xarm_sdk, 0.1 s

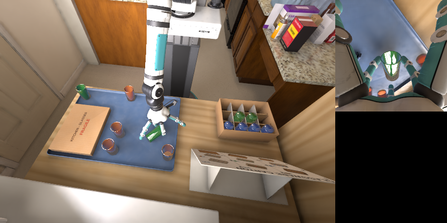R 616 -25 845, 16 15 -97, 97 -20 13, 158, tips 0 -118 127, 111 -36 129, 20 28 154, -69 95 129, -33 -10 153. Base. Camera 986 47 1552, -56 -6 -83, -14 99 2
arm.set_servo_cartesian([616.5, -25.1, 845.0, 172.4, -10.4, 79.7])
arm.set_gripper_position(850)
arm.move_thumb(0.0, -118.4, 126.9)
arm.move_index(111.5, -36.0, 129.5)
arm.move_middle(19.6, 27.8, 153.6)
arm.move_ring(-69.0, 94.7, 129.3)
arm.move_little(-33.2, -10.2, 153.5)
base.move(0.0, 0.0, 0.0)

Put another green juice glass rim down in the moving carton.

arm.set_servo_cartesian([615.9, -24.2, 842.5, 172.3, -10.5, 79.7])
arm.move_thumb(0.0, -118.5, 126.8)
arm.move_index(111.4, -36.0, 129.5)
arm.move_middle(16.4, 25.4, 152.7)
arm.move_ring(-69.4, 95.1, 128.8)
arm.move_little(-29.9, -8.3, 152.6)
